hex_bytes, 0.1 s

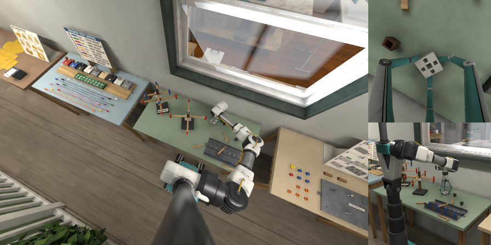R 301 1167 496, 0 100 -1, -98 0 21, 59, tips 0 -38 199, 27 16 198, -32 20 199. Base. Camera 1178, 0 92 38, 100 0 0

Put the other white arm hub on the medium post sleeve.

7FA8017B9800800800BF7800800800800800800800800800800800800
